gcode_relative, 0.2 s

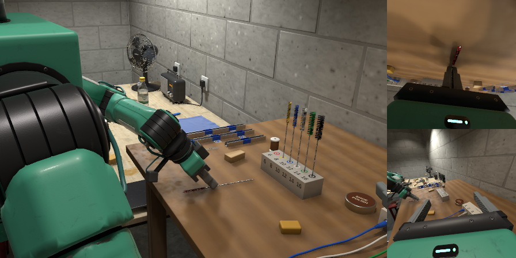R 555 -421 214, 56 83 -7, 83 -55 13, 110. L 495 22 18, 62 -13 -78, 21 98 0, 2. Camera 19 -623 488, 51 78 -38, 84 -54 1

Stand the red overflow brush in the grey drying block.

T2 G91 G1 X2.1 Y0.1 Z25.2 A0.0 B0.0 C0.0 S0.0
